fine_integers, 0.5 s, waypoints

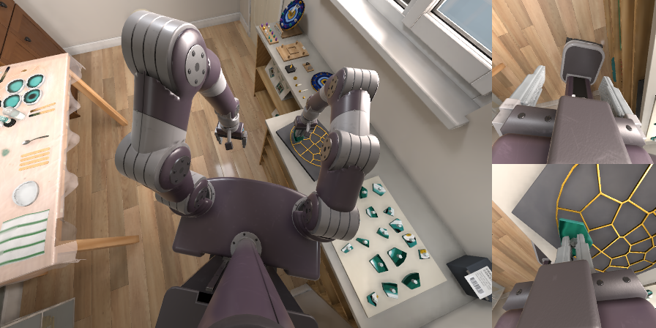R 505 -189 834, -2 0 -100, 19 -98 0, 12. L 327 127 964, 0 0 -100, 0 -100 0, 94. Base. Camera -1 10 1592, 35 6 -93, 17 -99 0
50548,-18923,83425,-31241,-2997,246,1188,32706,12662,96437,-31408,1,29,9400,0,0,0

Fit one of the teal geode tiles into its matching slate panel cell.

50918,-18668,82083,-31222,-2986,161,0,32682,12633,96446,-31412,0,18,9400,2,-3,3
